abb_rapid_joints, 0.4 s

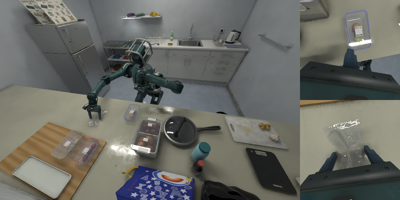R joints 91 9 -82 47 -100 71 9, 688 -51 871, 38 20 -90, 48 -88 1, 85. L joints 129 63 -90 124 109 -100 -116, 363 242 1026, 31 1 -95, 1 -100 0, 0. Torso joints 246. Base. Camera 830 733 1640, -56 -45 -69, -60 80 -4
T_ROB_R: MoveAbsJ [90.5,9.1,-81.9,46.8,-99.6,71.1,9.3], vmax, fine, tool0;
T_ROB_R: g_MoveTo 84.9;
T_ROB_L: MoveAbsJ [129.4,62.7,-90.2,124.2,108.7,-100.1,-116.1], vmax, fine, tool0;
T_ROB_L: g_MoveTo 0.0;
Set_torso [246.3];
Set_base [0.0,0.0,0.0];

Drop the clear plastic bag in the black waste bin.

T_ROB_R: MoveAbsJ [89.9,9.3,-82.0,47.1,-99.8,70.4,9.4], vmax, fine, tool0;
T_ROB_L: g_MoveTo 0.8;
Set_base [-0.1,-0.1,0.0];
